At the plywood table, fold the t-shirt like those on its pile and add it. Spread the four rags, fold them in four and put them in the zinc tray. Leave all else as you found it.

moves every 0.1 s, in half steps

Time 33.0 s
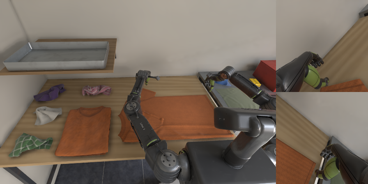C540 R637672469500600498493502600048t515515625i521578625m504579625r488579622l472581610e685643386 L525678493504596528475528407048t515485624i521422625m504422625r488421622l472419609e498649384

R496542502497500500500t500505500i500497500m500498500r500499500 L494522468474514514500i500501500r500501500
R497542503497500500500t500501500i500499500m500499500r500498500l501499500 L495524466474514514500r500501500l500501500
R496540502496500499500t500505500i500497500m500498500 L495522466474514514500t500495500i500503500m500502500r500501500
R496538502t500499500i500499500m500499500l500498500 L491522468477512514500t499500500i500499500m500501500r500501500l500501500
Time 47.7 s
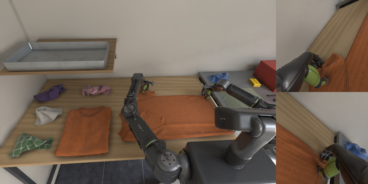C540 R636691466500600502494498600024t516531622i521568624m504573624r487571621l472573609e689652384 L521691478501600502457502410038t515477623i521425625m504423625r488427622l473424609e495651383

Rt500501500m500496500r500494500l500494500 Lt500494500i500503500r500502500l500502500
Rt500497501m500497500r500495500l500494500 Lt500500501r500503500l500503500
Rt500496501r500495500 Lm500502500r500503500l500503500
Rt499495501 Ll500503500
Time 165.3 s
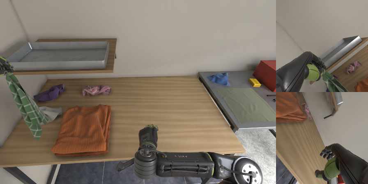C540 R520648341542584535474474593050t515514625i521579626m504579626r487579622l472581609e583621298 L383578368505582557493557418000t516449619i523445625m504443626r487449622l472447609e367614279

hold
hold
hold
hold
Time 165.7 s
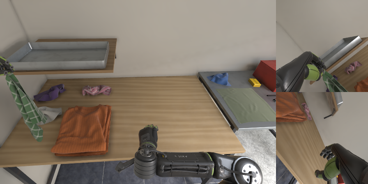C540 R520648341542584535474474593050t515514625i521579626m504579626r487579622l472581609e583621298 L383578368505582557493557418000t516449619i523445625m504443626r487449622l472447609e367614279

hold
hold
hold
hold
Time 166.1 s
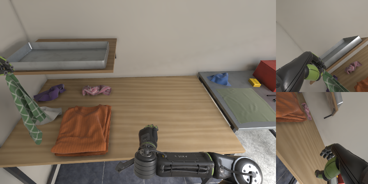C540 R520648341542584535474474593050t515514625i521579626m504579626r487579622l472581609e583621298 L383578368505582557493557418000t516449619i523445625m504443626r487449622l472447609e367614279

hold
hold
hold
hold
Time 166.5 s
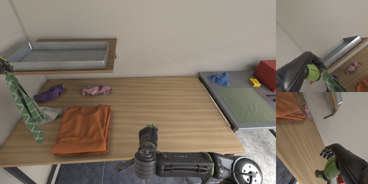C540 R520648341542584535474474593050t515514625i521579626m504579626r487579622l472581609e583621298 L383578368505582557493557418000t516449619i523445625m504443626r487449622l472447609e367614279

hold
hold
hold
hold
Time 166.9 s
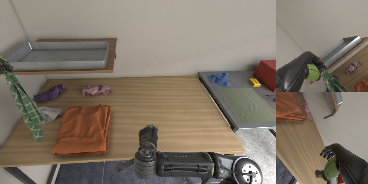C540 R520648341542584535474474593050t515514625i521579626m504579626r487579622l472581609e583621298 L383578368505582557493557418000t516449619i523445625m504443626r487449622l472447609e367614279

hold
hold
hold
hold
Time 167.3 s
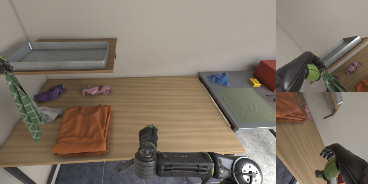C540 R520648341542584535474474593050t515514625i521579626m504579626r487579622l472581609e583621298 L383578368505582557493557418000t516449619i523445625m504443626r487449622l472447609e367614279

hold
R506496500499498504500 L504484496
R514496502496498510500 L509470492503500500500
R521496503491496519500 L521460489503502500500
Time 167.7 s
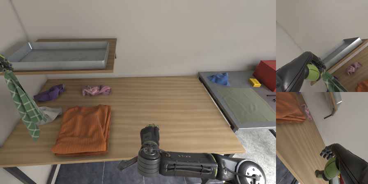C540 R521648342537586534474475593050t515514625i521579626m504579626r487579622l472581609e585622296 L384574367505581558493558419000t516449619i523445625m504443626r487449622l472447609e369613280

R524498506487494523500 L529462488503502500500
R524496506486494525500 L535470491501504501500
R522496506487494526500 L538482494501504501500
R517496505487494526500 L547492496500506500500e507492501
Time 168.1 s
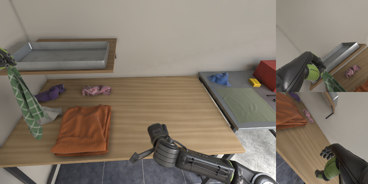C540 R525648343518595526474479594050t515514625i521579626m504579626r487579622l472581609e594628289 L392569366506581558491559420000t516449619i523445625m504443626r487449622l472447609e372609281

R516498503487494526500 L556496497500508500500
R516498503486496525500 L565496496501508499500
R516498503487496523500 L572498497501508499500
R513498503489496522500 L574498499500510500500
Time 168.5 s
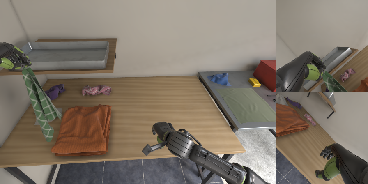C540 R528648344500599517474484595050t515514625i521579626m504579626r487579622l472581609e599632283 L406569365510581558486559420000t516449619i523445625m504443626r487449622l472447609e374608283

R511498502489498522500 L574498499500510500500
R511498502489498522500 L572498500500508500500
R510498501489496522500 L571498499500508500500
R510498501489496522500 L574496499500510500500e525488508
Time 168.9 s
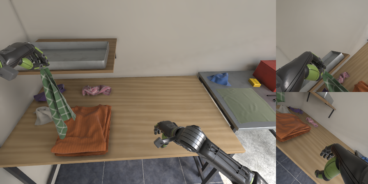C540 R529648344483598508473488596050t515514625i521579626m504579626r487579622l472581609e602635279 L422569366514581557481559421000t516449619i523445625m504443626r487449622l472447609e380607286

R509498502488498519500 L571496499500510500500e526488510
R507498501491498516500 L555496498500506500500
R503498500495498512500 L538498499501504499500
R501498499 L518498498
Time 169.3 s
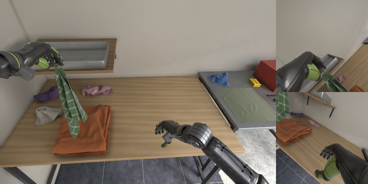C540 R530648344473596502473491596050t515514625i521579626m504579626r487579622l472581609e604638277 L434569366516581557477559422000t516449619i523445625m504443626r487449622l472447609e384605288

hold
hold
hold
hold
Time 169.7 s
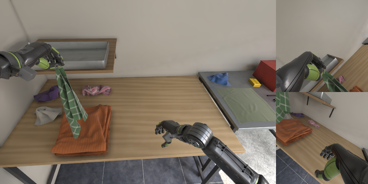C540 R530648344473596502473491596050t515514625i521579626m504579626r487579622l472581609e604638277 L434569366517581557477559423000t516449619i523445625m504443626r487449622l472447609e385605289

hold
R497498497 L496498496
R494498498 L496500496
L496500496
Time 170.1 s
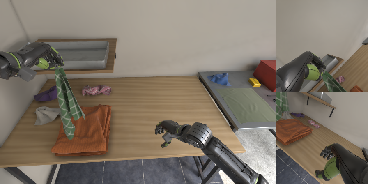C540 R530648344473596502473491596050t515514625i521579626m504579626r487579622l472581609e604638277 L433569366517581557477559423000t516449619i523445625m504443626r487449622l472447609e384605289

hold
hold
hold
hold
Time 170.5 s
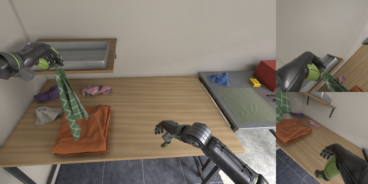C540 R530648344473596502473491596050t515514625i521579626m504579626r487579622l472581609e604638277 L433569366517581557477559423000t516449619i523445625m504443626r487449622l472447609e384605289

hold
B500499500
B502494500
R500498497 B506485500
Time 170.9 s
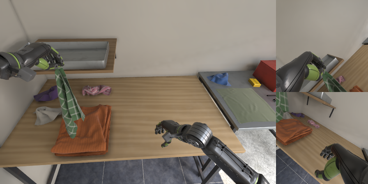C540 R531648345473596502473491596050t515514625i521579626m504579626r487579622l472581609e604638277 L434569366517581557478559423000t516449619i523445625m504443626r487449622l472447609e385605289

R504500498499500501500 B510475500
B514465500
B518457500
L507498501499500501500 B521450500
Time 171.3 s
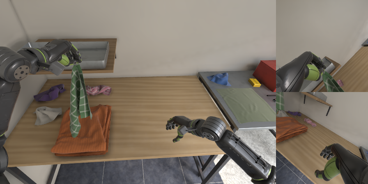C540 R547648352473596501473491596050t515514625i521579626m504579626r487579622l472581609e618638284 L450569374517581557477559423000t516449619i523445625m504443626r487449622l472447609e399605296

L501498501 B522445500
B524441500
B525438500
B526437500
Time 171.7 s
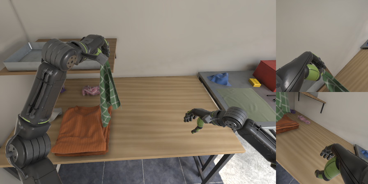C540 R572648365473596501473491596050t515514625i521579626m504579626r487579622l472581609e642638296 L475569386517581556477559422000t516449619i523445625m504443626r487449622l472447609e423605307

B525439500
B524442500
B522446500
B519452500
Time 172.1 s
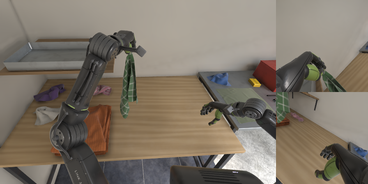C540 R596648376472596501473491596050t515514625i521579626m504579626r487579622l472581609e667638308 L500569398516581556477558422000t516449619i523445625m504443626r487449622l472447609e448605319

B516459500
B513467500
B510476500
B506487500
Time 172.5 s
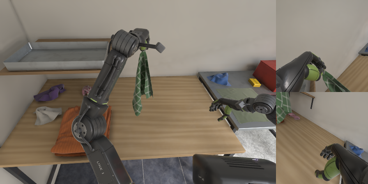C540 R609648382472596501473491596050t515514625i521579626m504579626r487579622l472581609e681638315 L513569404516581556477558422000t516449619i523445625m504443626r487449622l472447609e462605326

hold
hold
hold
hold
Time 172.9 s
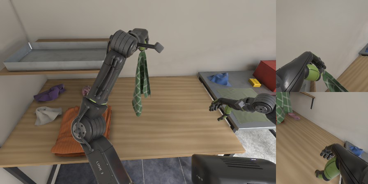C540 R608648382473596501473491596050t515514625i521579626m504579626r487579622l472581609e682638315 L511569403517581556477559422000t516449619i523445625m504443626r487449622l472447609e463605327

hold
hold
hold
hold
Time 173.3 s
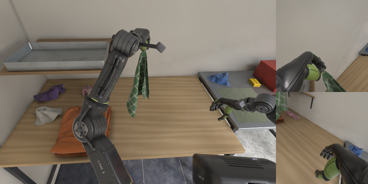C540 R609648383472596501473491596050t515514625i521579626m504579626r487579622l472581609e683638315 L512569404516581556477559422000t516449619i523445625m504443626r487449622l472447609e464605327

hold
hold
hold
hold
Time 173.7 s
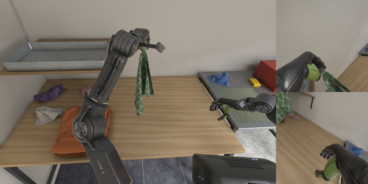C540 R609648383472596501473491596050t515514625i521579626m504579626r487579622l472581609e683638315 L512569404516581556477559422000t516449619i523445625m504443626r487449622l472447609e463605327

hold
hold
hold
hold
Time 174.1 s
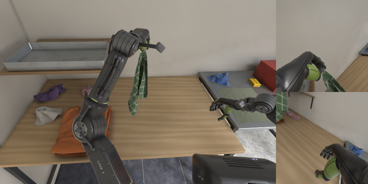C540 R609648383472596501473491596050t515514625i521579626m504579626r487579622l472581609e683638315 L512569404516581556477559422000t516449619i523445625m504443626r487449622l472447609e463605327

hold
hold
hold
hold
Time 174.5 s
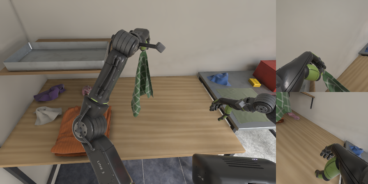C540 R609648383472596501473491596050t515514625i521579626m504579626r487579622l472581609e683638315 L512569404516581556477559422000t516449619i523445625m504443626r487449622l472447609e463605327

hold
hold
hold
hold
